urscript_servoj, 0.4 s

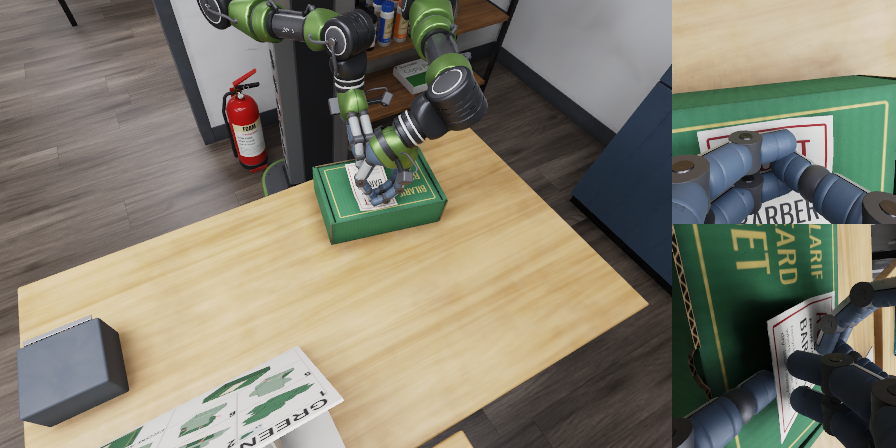R joints -34 -8 111 -7 -93 35, 484 -39 936, 79 -2 -61, 61 -2 79, 5, tips 0 -11 146, 12 10 146, -12 10 146. L joints -17 21 76 52 -85 94, 570 -45 927, 6 -23 -97, -20 -96 22, 0, tips 0 2 142, 12 -2 144, -12 0 144. Torso joints 723. Base. Camera 1004 -257 1517, -54 17 -82, 28 96 1
servoj([-0.6014, -0.1340, 1.9332, -0.1239, -1.6283, 0.6116]) # right
rq_move(246) # right
set_thumb([0.000, -0.011, 0.146]) # right
set_index([0.012, 0.010, 0.146]) # right
set_middle([-0.012, 0.010, 0.146]) # right
servoj([-0.2887, 0.3607, 1.3200, 0.9041, -1.4899, 1.6392]) # left
rq_move(255) # left
set_thumb([0.000, 0.002, 0.142]) # left
set_index([0.012, -0.002, 0.144]) # left
set_middle([-0.012, 0.000, 0.144]) # left
set_torso([0.723])
set_base([0.000, 0.000, 0.0000])

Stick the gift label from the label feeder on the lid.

servoj([-0.6070, -0.1401, 1.9574, -0.1247, -1.6488, 0.6150]) # right
rq_move(179) # right
set_thumb([0.000, -0.032, 0.144]) # right
set_index([0.012, 0.025, 0.146]) # right
set_middle([-0.012, 0.025, 0.146]) # right
servoj([-0.2878, 0.3566, 1.2957, 0.8968, -1.4731, 1.6197]) # left
set_thumb([0.000, -0.023, 0.126]) # left
set_index([0.012, 0.016, 0.133]) # left
set_middle([-0.012, 0.020, 0.133]) # left
set_torso([0.722])
set_base([0.000, 0.000, 0.0001])
